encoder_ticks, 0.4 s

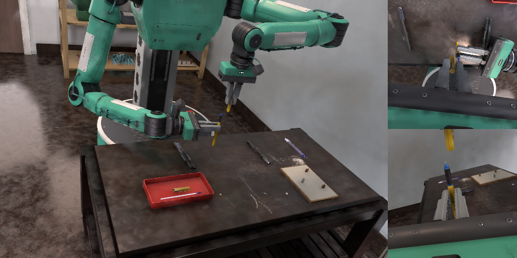R joints 5 16 -29 104 98 -50 103, 472 38 111, 17 99 -1, 99 -17 -1, 9. L joints 90 29 -94 113 -91 86 -105, 486 61 221, -1 0 -100, -15 -99 0, 10. Torso joints 325. Base. Camera 1274 -465 641, -76 40 -51, 37 91 17
2100,2234,1723,3230,3165,1480,3224,9,3072,2379,980,3337,1012,3030,857,10,325,0,0,2048

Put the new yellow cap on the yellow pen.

2097,2230,1726,3221,3168,1476,3212,0,3047,2358,978,3345,989,3026,881,0,332,0,0,2048
